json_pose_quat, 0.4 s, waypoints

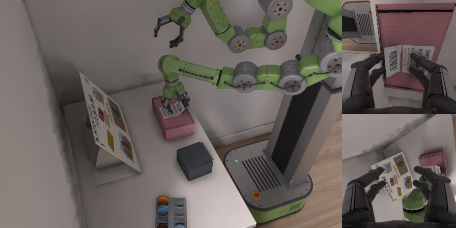R 553 -270 373, 60 -9 -80, -72 37 -58, 65, tips 18 -41 147, 18 41 146, -18 41 146, -18 -40 147. L 548 -124 95, -13 0 -99, 99 -1 -13, 47, tips 19 31 146, 18 -32 146, -18 -36 146, -18 31 146. Base. Camera 935 898 1192, -23 -65 -72, -94 33 0
{"right": {"position": [0.553, -0.270, 0.373], "rotation": [0.237, -0.519, 0.793, -0.211], "gripper": 0.065, "thumb": [0.018, -0.041, 0.147], "index": [0.018, 0.041, 0.146], "middle": [-0.018, 0.041, 0.146], "ring": [-0.018, -0.040, 0.147]}, "left": {"position": [0.548, -0.124, 0.095], "rotation": [0.049, -0.710, -0.701, 0.047], "gripper": 0.047, "thumb": [0.019, 0.031, 0.146], "index": [0.018, -0.032, 0.146], "middle": [-0.018, -0.036, 0.146], "ring": [-0.018, 0.031, 0.146]}, "base": [0.000, 0.000, 0.000]}

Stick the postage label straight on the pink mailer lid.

{"right": {"thumb": [0.018, -0.041, 0.146], "middle": [-0.018, 0.040, 0.146]}, "left": {"position": [0.541, -0.124, 0.093], "rotation": [0.050, -0.710, -0.701, 0.048], "gripper": 0.066, "thumb": [0.019, 0.046, 0.146], "index": [0.018, -0.039, 0.146], "middle": [-0.018, -0.039, 0.146], "ring": [-0.018, 0.046, 0.146]}}
